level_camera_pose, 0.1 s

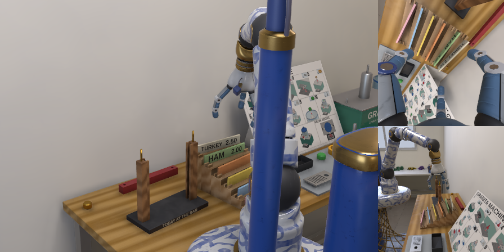R 152 613 1586, -11 99 11, -69 -16 71, 116, tips 0 -67 147, 57 33 147, -57 33 147. Base. Camera 865, 0 38 92, 100 -1 0
R538653646489599511431484571116t500500500i500500500m500500500 B500500500

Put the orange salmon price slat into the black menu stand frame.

R538655646489599511431484571100t500505500i491495500m509495500
